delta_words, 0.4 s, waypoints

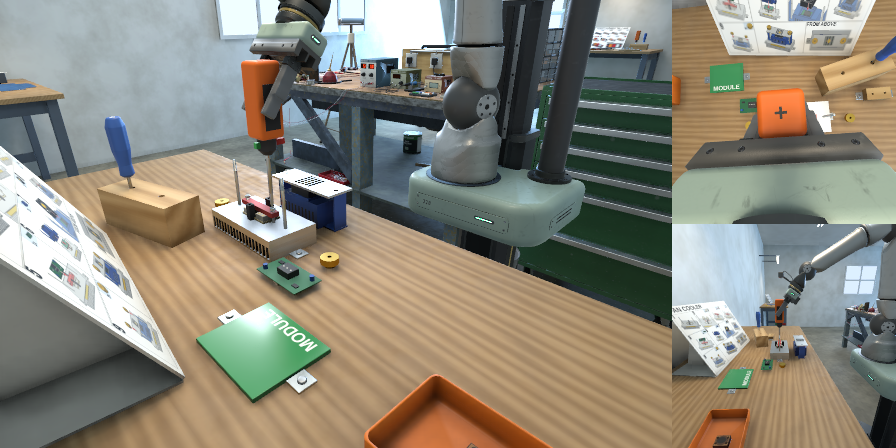R -111 99 618, -43 81 -39, -68 0 74, 42. Base. Camera 321, -1 42 91, 100 2 0

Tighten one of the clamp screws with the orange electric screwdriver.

R left 22 up 18 away 25 tipaway 0 close 10 B500500500
